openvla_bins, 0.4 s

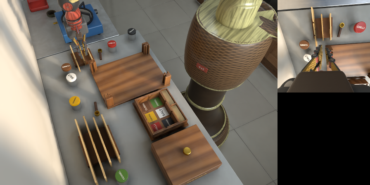R -271 -196 1109, 0 57 82, 92 -32 23, 11. Base. Camera 917, 0 -58 -82

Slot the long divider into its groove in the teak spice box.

95 118 160 128 128 128 42 128 128 128
